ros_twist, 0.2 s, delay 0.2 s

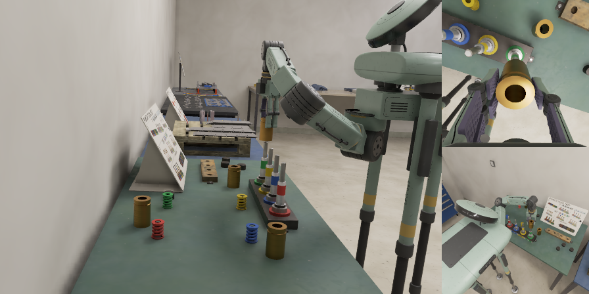R 522 -139 263, 0 0 -100, 34 -94 0, 46. Base. Camera 806 1280 485, -9 -97 -22, -100 8 5

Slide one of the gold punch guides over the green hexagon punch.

twist: {linear: {x: 0.000, y: 0.001, z: -0.089}, angular: {x: 0.00, y: 0.00, z: 0.00}}
gripper: {position: 0.036}
cmd_vel: {linear: {x: 0.000, y: 0.000}, angular: {z: 0.00}}
